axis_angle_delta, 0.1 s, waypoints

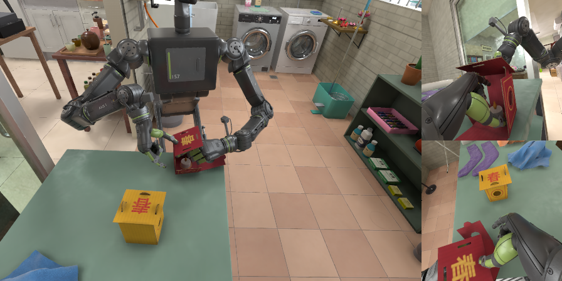R 455 -128 101, 13 73 -67, 72 -53 -45, 50, tips 16 2 124, 15 92 125, 6 43 74, -10 40 66, -21 39 60. L 427 -64 47, -15 -80 -58, -47 57 -67, 59, tips 17 3 125, 15 -100 125, 6 -44 74, -10 -40 66, -21 -39 60. Base. Camera 1010 -165 619, -73 24 -64, 26 96 6

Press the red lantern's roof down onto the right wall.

right position: 0.1 1.2 0.6; rotation: 0.84 0.01 0.54 0.5; gripper: 5.1; thumb: 0.0 0.0 0.0; index: 0.0 -0.1 0.0; middle: 0.0 0.0 -0.1; ring: 0.0 0.0 0.0; little: 0.0 0.0 0.0
left position: 0.0 -0.1 -0.2; rotation: 0.74 0.65 0.17 0.4; gripper: 6.4; thumb: -0.4 0.5 -0.1; index: -0.1 0.1 0.0; middle: 0.0 0.0 0.1; ring: 0.1 0.0 0.0; little: 0.0 0.0 -0.1
base: 0.0 0.0 0.0
